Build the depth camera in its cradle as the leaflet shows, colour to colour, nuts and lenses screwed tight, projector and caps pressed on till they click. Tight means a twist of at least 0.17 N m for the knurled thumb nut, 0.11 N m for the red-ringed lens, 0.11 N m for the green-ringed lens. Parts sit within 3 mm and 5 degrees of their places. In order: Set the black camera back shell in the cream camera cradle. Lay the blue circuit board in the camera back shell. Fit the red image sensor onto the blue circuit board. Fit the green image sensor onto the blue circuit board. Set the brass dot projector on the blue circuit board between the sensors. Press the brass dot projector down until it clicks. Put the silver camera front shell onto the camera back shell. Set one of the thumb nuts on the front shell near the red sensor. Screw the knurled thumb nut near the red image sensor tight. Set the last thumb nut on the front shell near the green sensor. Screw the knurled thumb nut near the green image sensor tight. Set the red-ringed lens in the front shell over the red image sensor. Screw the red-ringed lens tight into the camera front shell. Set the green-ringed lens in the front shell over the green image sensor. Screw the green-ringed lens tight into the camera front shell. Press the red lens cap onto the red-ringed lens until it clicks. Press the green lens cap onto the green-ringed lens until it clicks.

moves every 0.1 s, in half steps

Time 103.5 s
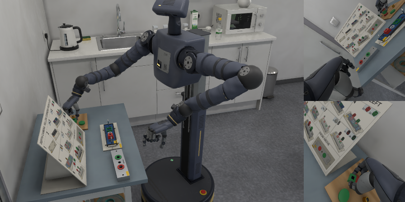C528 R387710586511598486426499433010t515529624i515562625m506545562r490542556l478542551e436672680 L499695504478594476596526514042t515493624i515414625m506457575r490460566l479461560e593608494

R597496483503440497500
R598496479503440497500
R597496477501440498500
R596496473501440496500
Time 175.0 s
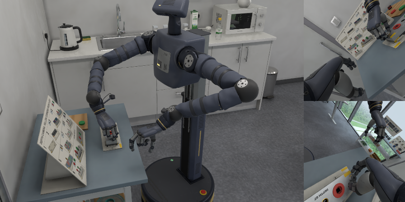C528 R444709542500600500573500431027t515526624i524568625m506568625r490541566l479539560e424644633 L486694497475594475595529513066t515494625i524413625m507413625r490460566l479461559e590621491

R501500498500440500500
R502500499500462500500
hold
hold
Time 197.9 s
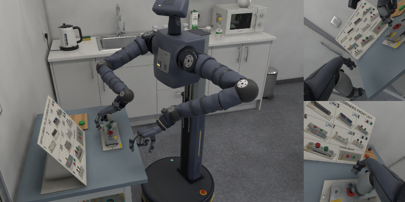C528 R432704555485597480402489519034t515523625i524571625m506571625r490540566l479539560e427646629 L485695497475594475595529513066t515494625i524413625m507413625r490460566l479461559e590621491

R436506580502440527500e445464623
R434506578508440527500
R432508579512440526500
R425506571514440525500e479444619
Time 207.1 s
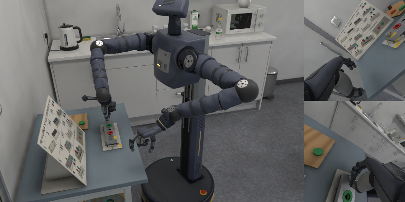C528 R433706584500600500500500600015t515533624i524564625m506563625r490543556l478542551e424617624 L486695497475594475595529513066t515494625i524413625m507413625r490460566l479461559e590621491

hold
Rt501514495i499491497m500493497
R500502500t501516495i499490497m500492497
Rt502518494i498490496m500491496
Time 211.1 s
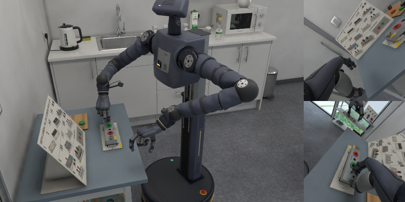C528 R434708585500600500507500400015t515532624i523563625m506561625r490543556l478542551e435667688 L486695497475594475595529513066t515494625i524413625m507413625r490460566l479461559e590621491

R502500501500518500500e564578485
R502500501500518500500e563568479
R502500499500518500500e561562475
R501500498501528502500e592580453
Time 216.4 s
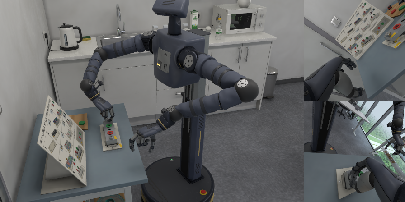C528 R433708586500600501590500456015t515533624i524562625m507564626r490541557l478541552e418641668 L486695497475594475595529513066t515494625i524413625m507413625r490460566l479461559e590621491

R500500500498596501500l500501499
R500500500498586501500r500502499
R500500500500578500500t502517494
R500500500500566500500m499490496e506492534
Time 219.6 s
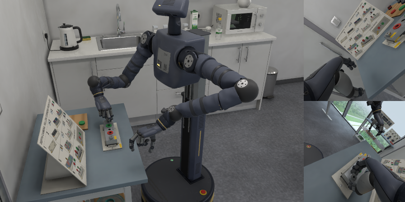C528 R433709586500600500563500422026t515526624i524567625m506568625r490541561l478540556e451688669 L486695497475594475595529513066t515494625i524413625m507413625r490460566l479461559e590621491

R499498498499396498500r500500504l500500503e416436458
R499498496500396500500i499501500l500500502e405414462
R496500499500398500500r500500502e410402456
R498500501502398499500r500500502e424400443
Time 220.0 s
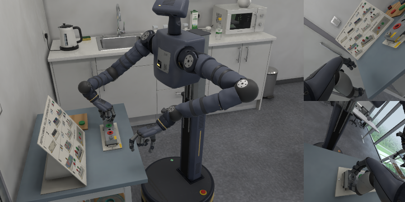C528 R433709585499600500599500488027t515526624i523568625m506568625r490541564l478540558e433671659 L485695497475593475595529513066t515494625i524413625m507413625r490460566l479461559e590621491

R499500498502398499500l501500501e440400432
R499498498500398500500r500499501e453400426
R499498498499398498500e467402424
R499500498500398500500e480404420
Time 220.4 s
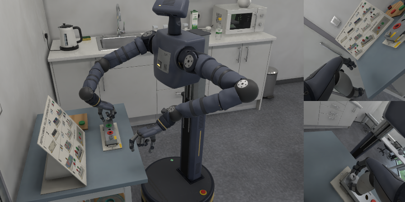C528 R433709585500600500580500560027t515526624i523568625m506568625r490540566l479540559e423650645 L486695497475594475595529513066t515494625i524413625m507413625r490460566l479461559e590621491

R501500498500398500500e491406423
R500500500502412499500e501428439
R501500502502430499500
R501500502500458500500
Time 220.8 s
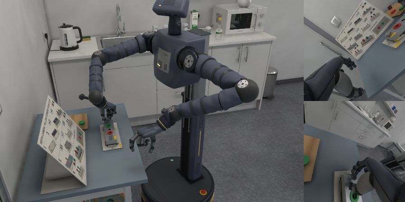C528 R433708584500600500532500595028t515526624i523569625m506568625r490540566l479540559e422635632 L486695496475594475595529513066t515494625i524413625m507413625r490460566l479461559e590621491

R500500500500484500500
R500500500
hold
R502500499500500500500
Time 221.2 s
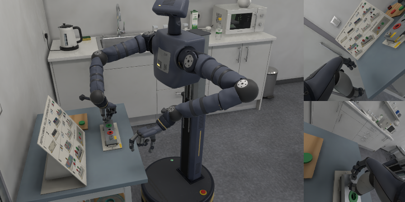C528 R433709584500600500529500596028t515526624i523569625m506568625r490540566l479540559e422635632 L486695497475594475595529513066t515494625i524413625m507413625r490460566l479461559e590621491

hold
Rt500504500i500495500m500495500
hold
R500500500500502500500t500504500i500495500m500497500
R500500500500504500500t500504500i501500500m500500499
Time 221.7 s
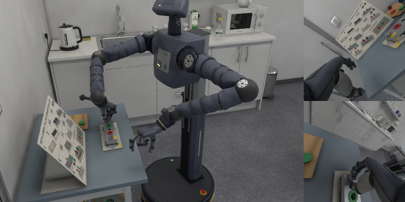C528 R433708585500600500530500596021t515529624i524565626m506566626r490540566l479540559e422635632 L486695497475594475595529513066t515494625i524413625m507413625r490460566l479461559e590621491

R499500498500506500500i500501500
R498500501500510500500t500503500
R498500501500520500500t500504500
R499500502500540500500t500504500
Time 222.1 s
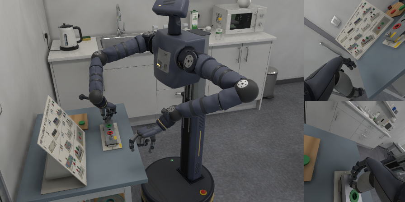C528 R433709584500600500538500593019t515532624i524566626m507567625r490540566l479540559e422635632 L486695496475594475595529513066t515494625i524413625m507413625r490460566l479461559e590621491

R501500502500560500500t500504499i500496499m500497499
R499500502500580500500t501511496i499493498m499493497r500500497l500500498
R499500502500594500500t503518493i499490497m499490496
R499500504498600501500i498490497r500500497l500500497
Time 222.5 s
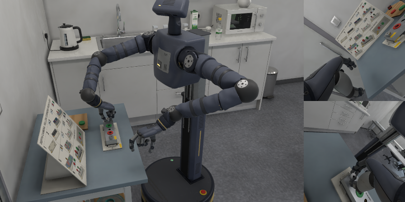C528 R433709585500600501581500558015t514535624i524564625m506565624r490540564l479540558e420638641 L486695496475594475595529513066t515494625i524413625m507413625r490460566l479461559e590621491

R499500504498600501500t504517494m500491497r500500497
R501500504498600499500i498490497l501501498
R501500504498598499500r500500497l501501498
R501500504500598500500r500500497l500501498
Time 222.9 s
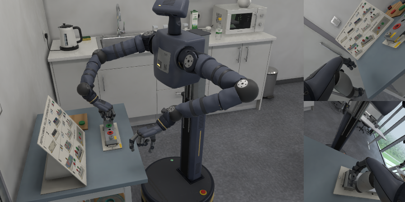C528 R433709585500600500599500488015t515535624i524564625m506564624r491540561l479540555e417641659 L486695497475594475595529513066t515494625i524413625m507413625r490460566l479461559e590621491

R503500503500600500500
R502500501498600501500r499501497l500500498e504484589
R502500501498596501500
R502500501498586501500l500501498
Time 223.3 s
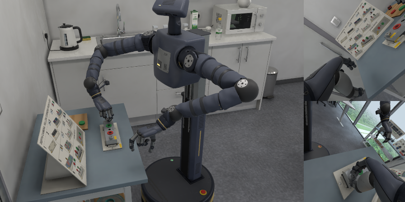C528 R433709586500600501566501425015t515535624i524564625m506564624r490541557l479541553e418638677 L486694497475593475595529513066t515494625i524413625m507413625r490460566l479461559e590621491

R502500501498576501500
R504500499500562500500r500502499e507500531
R504500499499540498500
R507498496498524499500e518550520
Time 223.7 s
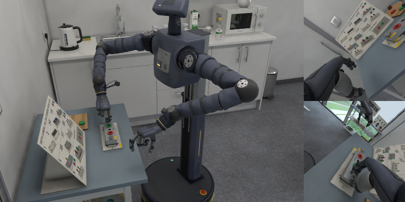C528 R434709586500600500527500404015t515534624i524564625m506564624r490542556l478542551e419637684 L486695497475594475595529513066t515494625i524413625m507413625r490460566l479461559e590621491

R505498496498518501500t502518493m500493498e539598526
R505498494500518500500e559628522
R501498498500520500500e572630510
R499498498500520500500e575618500
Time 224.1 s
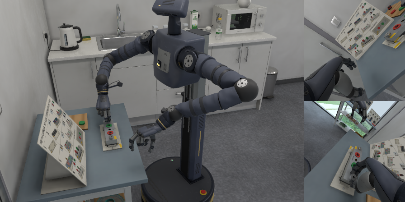C528 R434708585500600500513500401015t514533624i524562625m506563625r490543556l478542551e430660688 L485694497475593475595529513066t515494625i524413625m507413625r490460566l479461559e590621491

R499500498501520502500e572602491
R500500500501518502500e570586481
R502500499500518500500e568576475
R501500498500520500500e572570468
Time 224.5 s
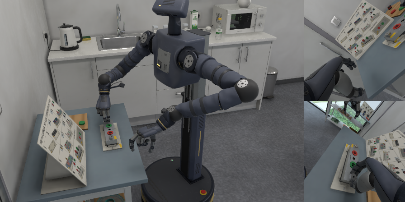C528 R434709586500600499499499400015t514533624i524563625m506563625r490543556l478542551e445679686 L486695497475594475595529513066t515494625i524413625m507413625r490460566l479461559e590621491

R501498498500532500500e607588445
R501500498502544499500e635594422
R504502501502534499500t504520493e602562438
R502500501502516499500
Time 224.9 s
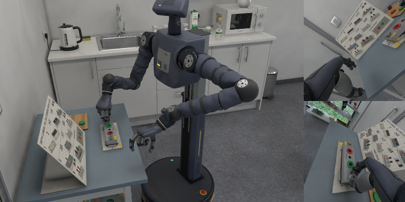C528 R434709586500600499474499404015t514534624i524563625m506564625r490543556l478542551e468695674 L486695497475594475595529513066t515494625i524413625m507413625r490460566l479461559e590621491

R500500500
hold
hold
R502500499500498500500t503515495i499493498m500495498e507502494
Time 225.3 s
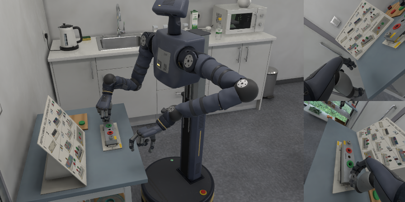C528 R434709586500600500472500404015t515534624i524563625m506564625r490543556l478542551e469696673 L485695497475594475595529513066t515494625i524413625m507413625r490460566l479461559e590621491

R502500499500496500500t501506498i499497499m500498499e511506488
R500500500500496500500t500499500i500501500m500501500e512506486
R500500500500492500500t500498500i500502500m500502500e507504489
R500500500500474500500t500497500i500503500m500503500
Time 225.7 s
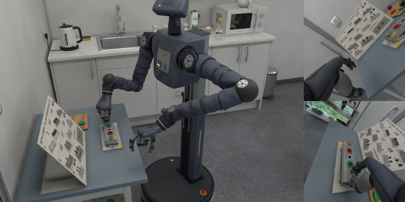C528 R434709586500600500474500403018t515532624i524565625m506565625r490543556l478542551e471697671 L486695497475594475595529513066t515494625i524413625m507413625r490460566l479461559e590621491

R500500500500452500500t500497500i500503500m500504500
R498500501500426500500i500501500
R496500501500406500500t500497500m501500500r500500501l500500501
R496500501500398500500t500497500m500499500r500500503l501498503
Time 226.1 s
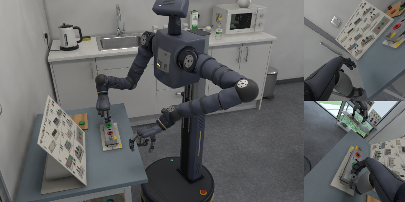C528 R434709586500600500517500401024t515529624i524567625m506569625r490543556l478542551e458692671 L486695497475593475595529513066t515494625i524413625m507413625r490460566l479461559e590621491

R496500501500398500500t500497500i500501500r500499503l500499503
R498498499499396498500r500498507l500498505e424448456
R499498498499396498500l500500503e412430458
R499498498500396500500r500500504l500500503e406410459
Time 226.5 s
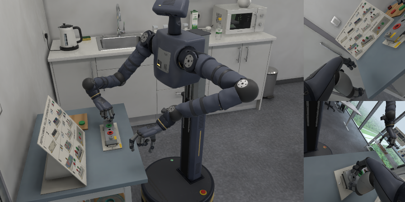C528 R433709585500600499586500449027t515526624i524568625m506568625r490540563l478540557e441680664 L486695497475593475595529513066t515494625i524413625m507413625r490460566l479461559e590621491

R496500499502398499500r500500502e412400451
R496500499502398499500r500500502l500500502e427398438
R499500498500398500500e444402431
R501498498500398500500e459402427
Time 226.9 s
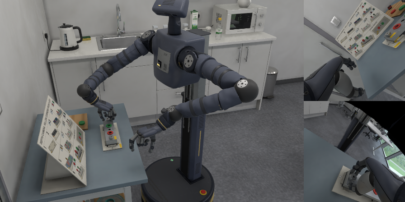C528 R433709585499600500597501522027t515526624i524568625m506568625r490541566l478540559e426659651 L486695497475594475595529513066t515494625i524413625m507413625r490460566l479461559e590621491

R501498498500398500500l501499501e473404423
R499500498500398500500e483404424
R499500498502400499500e494408431
R500500500502416499500
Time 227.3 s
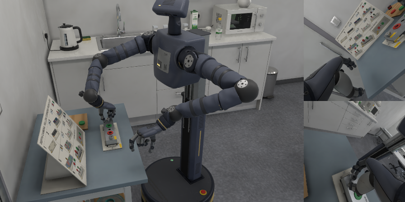C528 R433709584499600499556501583027t515526624i524568625m506568625r490540566l479539560e421638635 L486695497475594475595529513066t515494625i524413625m507413625r490460566l479461559e590621491

R502500501502438499500e505472469
R501500502502466499500m501500500
R500500500500488500500
hold
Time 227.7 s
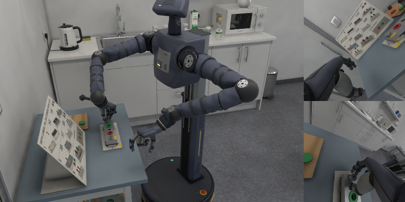C528 R433709584500600500529500596027t515526624i524568625m507568625r490540566l479539560e422635631 L486695497475594475595529513066t515494625i524413625m507413625r490460566l479461559e590621491

R500500500
Rt500503500i500497500m500496500
R500500500500502500500t500504500i500496500
R500500500500504500500i500496500m499500500
Rt500503500i500496500
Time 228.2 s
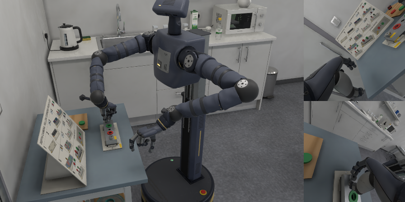C528 R433709584500600500530500595021t515529624i524565625m507567626r490540566l479539560e422635631 L486695497475594475595529513066t515494625i524413625m507413625r490460566l479461559e590621491

R500500500500504500500t500503500i500496500
R500500500500510500500i499500500
R500500500500516500500t500503500i500501500
R500502500500534500500t500503500
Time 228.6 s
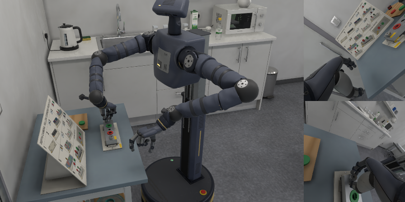C528 R433709584500600500536500593019t515532624i524564625m506568625r490540566l479539560e422635632 L486695497475594475595529513066t515494625i524413625m507413625r490460566l479461559e590621491

R501502502500556500500t500499500i500499500
R499500502498578501500t501504499i499495499m500497499r500500499l500500499
R499500502498592501500t502511497i498492498m500494498r500500497l500500497
R499500504499598498500t502516494i498490497m500492497l501500497
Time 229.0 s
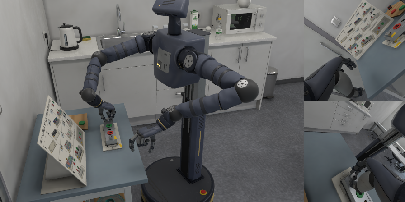C528 R433709585499600500579501561016t515534624i524563625m506567625r490540565l479539558e420638640 L486695497475594475595529513066t515494625i524413625m507413625r490460566l479461559e590621491

R501500502499600498500t501511496i499493498m500493498r500500497
R501500502500600500500i499493498r500500497l501501498
R502498499498600501500t501510497l501500498
R502498499498600501500t501511497r500500497l500500498
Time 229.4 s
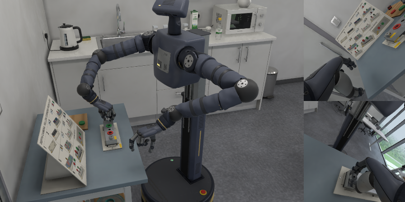C528 R433709586500600501600500491015t515534623i524563625m506566625r490540561l479540555e417641658 L486695497475594475595529513066t515494625i524413625m507413625r490460566l479461559e590621491

R502498499498600501500r500500497l500500498e499490594
R502500499498600501500l500500498
R502500499498598501500r500501497l500501498
R499500498498588499500l500501498
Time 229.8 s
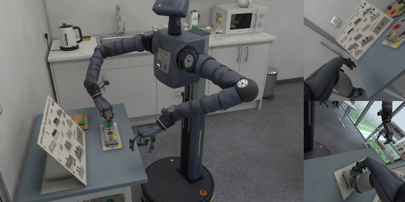C528 R433709586499600501568501427015t515534624i524562625m506565625r490540558l479540553e418638676 L486695497475594475595529513066t515494625i524413625m507413625r490460566l479461559e590621491

R499500498499578498500
R499500498500566500500t501512496r499501499l500501499e507498531
R499500498500544500500t501513496
R505498494498526499500t501512496r499501499e516540518
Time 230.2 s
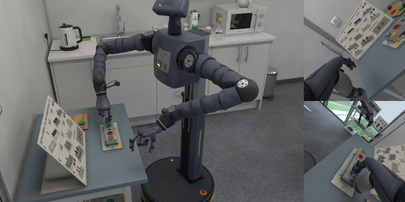C528 R434709586500600501528501404015t515534624i524562625m506565625r490542556l478541551e419637684 L486694497475593475595529513066t515494625i524413625m507413625r490460566l479461559e590621491

R503498495498518501500t501514495i499493498m500493497r500502499e535586525
R503498495498518501500t502518494e553620524
R499500498500520500500t502520493i499494498e567628515
R499500498500520500500e573620501
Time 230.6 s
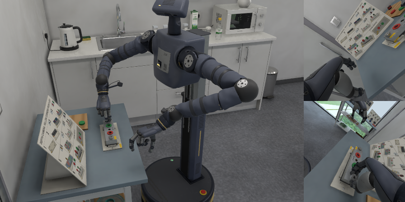C528 R434709586500600499514499401014t514533624i524560625m506565625r490543556l478541551e429659689 L486695497475594475595529513066t515494625i524413625m507413625r490460566l479461559e590621491

R498500499500520500500t503519493m500493497e574606490
R499502498500518500500e572590482
R499502498502518501500e568578477
R499500498502518501500e567568472
